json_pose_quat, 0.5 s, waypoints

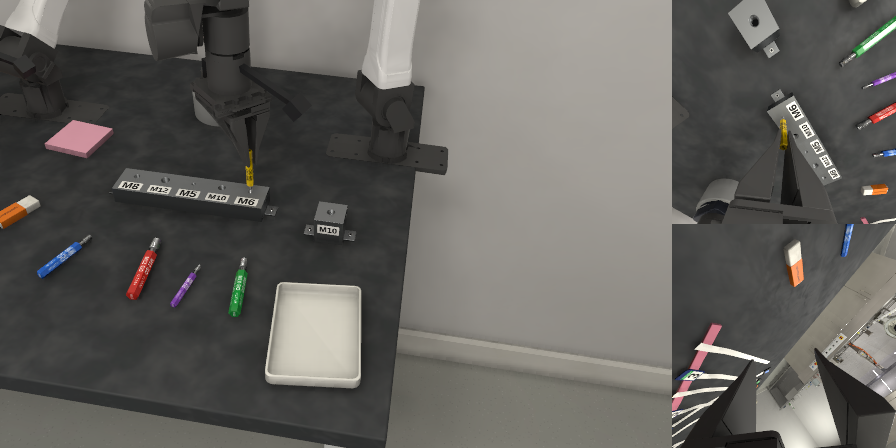R 292 -302 106, 75 3 -66, 43 74 53, 75. L 243 119 87, 2 -1 -100, 73 -68 2, 9. Camera 916 328 585, -74 -9 -66, -16 99 4
{"right": {"position": [0.292, -0.302, 0.106], "rotation": [0.381, 0.323, 0.851, 0.164], "gripper": 0.075}, "left": {"position": [0.243, 0.119, 0.087], "rotation": [0.008, 0.917, 0.398, 0.008], "gripper": 0.009}}

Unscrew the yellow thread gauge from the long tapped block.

{"left": {"position": [0.240, 0.120, 0.087], "rotation": [0.008, 0.637, 0.771, 0.004], "gripper": 0.000}}
